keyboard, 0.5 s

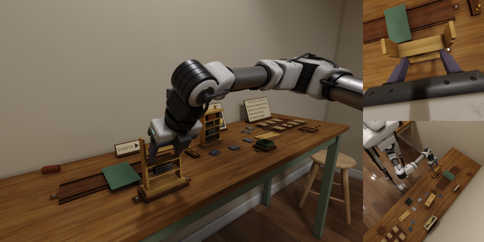R -48 197 434, -31 81 49, 85 0 53, 70. Base. Camera 1142, -1 25 97, 100 4 0

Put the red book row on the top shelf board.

> d11 r13 s17
